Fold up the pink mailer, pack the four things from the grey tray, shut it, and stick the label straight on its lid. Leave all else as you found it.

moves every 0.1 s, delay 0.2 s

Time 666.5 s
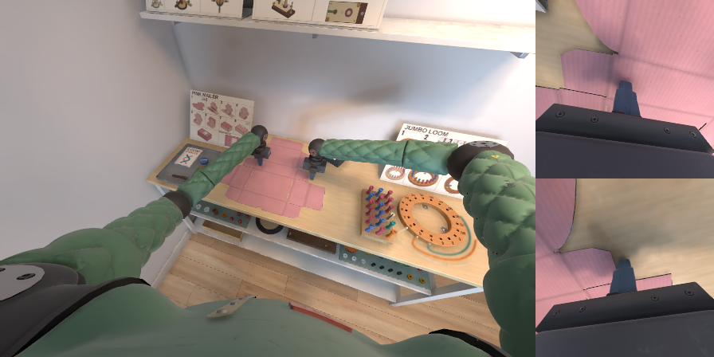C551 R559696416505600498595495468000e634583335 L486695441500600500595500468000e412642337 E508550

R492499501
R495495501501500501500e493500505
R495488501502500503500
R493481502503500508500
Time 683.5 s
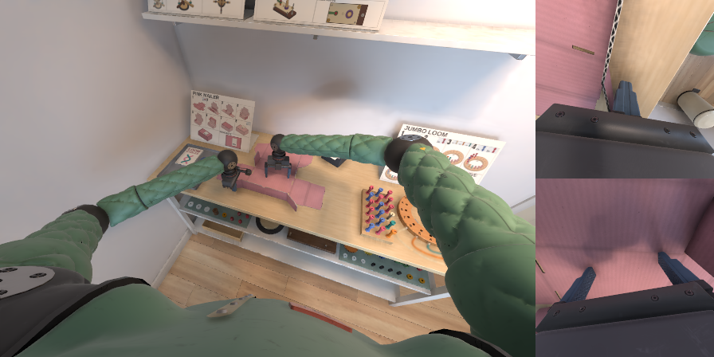C551 R512696420499599488600500496110e601589352 L454692397500600500477500403000e358629316 E508550

L536498526501479500500
L545499511501480500500
L546498494501480501500
L542499479500480501500
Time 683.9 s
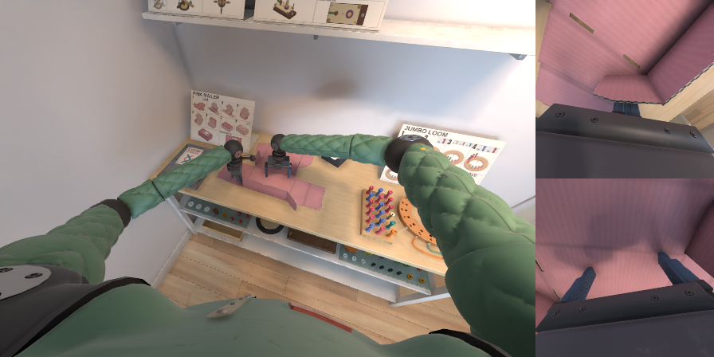C551 R512696420499599488600500495110e601589351 L461693412500600499507499400000e371634324 E508550

L532498469500481500500
L519498468500484500500
L509499478500490500500
L503499491
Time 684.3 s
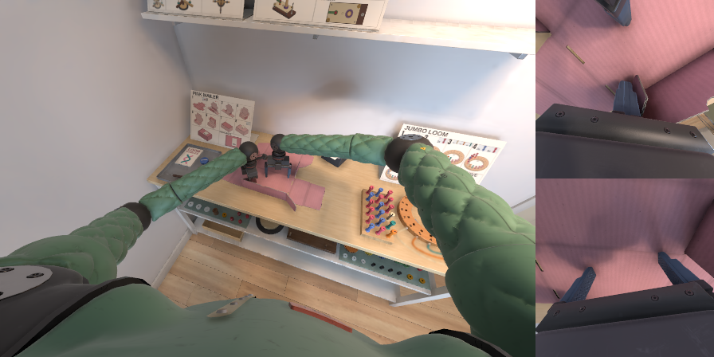C551 R511695420499599488600500495110e600589351 L477692406500600500534500406000e381641324 E508550

hold
hold
hold
L500501500
L493501514
